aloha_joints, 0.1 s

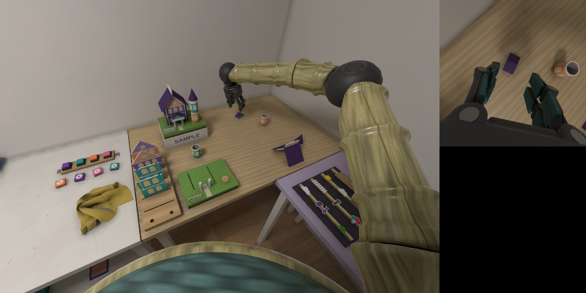R joints 105 12 64 67 87 74 89, 988 -23 115, 34 -23 -91, -55 -84 1, 58. Torso joints 590. Base. Head 5 45. Camera 132 6 621, 71 6 -70, 8 -100 0
[1.824, 0.211, 1.119, 1.165, 1.526, 1.289, 1.545, 0.52, 0.590, 0.000, 0.000, 0.000, 0.081, 0.781]

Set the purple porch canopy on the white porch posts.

[1.777, 0.164, 1.105, 1.033, 1.519, 1.277, 1.536, 0.52, 0.590, 0.000, 0.000, 0.000, 0.081, 0.781]
